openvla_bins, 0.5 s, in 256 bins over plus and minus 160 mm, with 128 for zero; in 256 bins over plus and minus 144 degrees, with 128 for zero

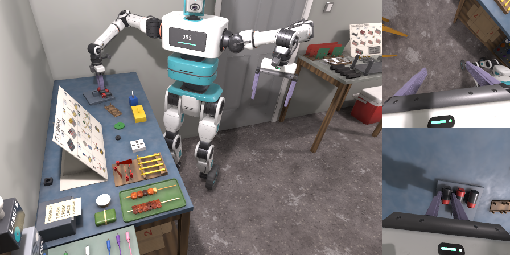R -590 -261 1674, -5 80 60, 57 52 -64, 32. L 334 -121 1088, -5 80 60, -93 -26 27, 128. Base. Camera 871, 5 -79 -60

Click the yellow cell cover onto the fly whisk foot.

152 109 88 128 135 134 49 128 128 128 128 128 128 255 128 128 128
